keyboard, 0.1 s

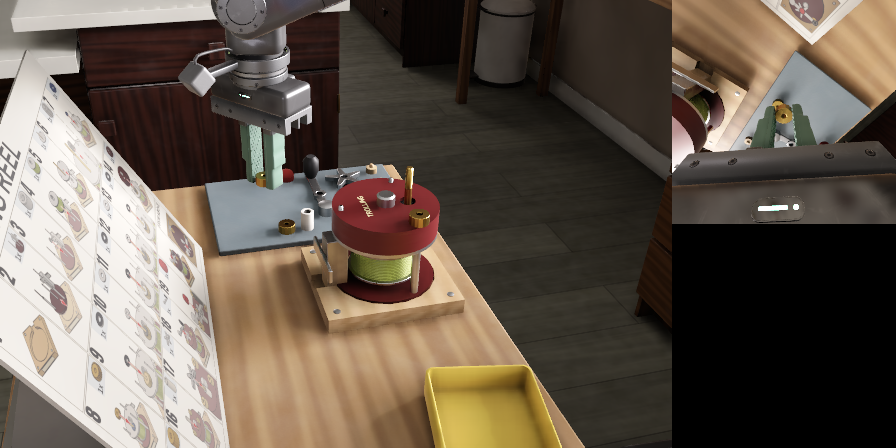R -82 420 783, 1 100 0, -81 1 59, 19. Camera 515, 0 53 85, 100 -1 0

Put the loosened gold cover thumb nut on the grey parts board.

> f17 w1 e12 x19
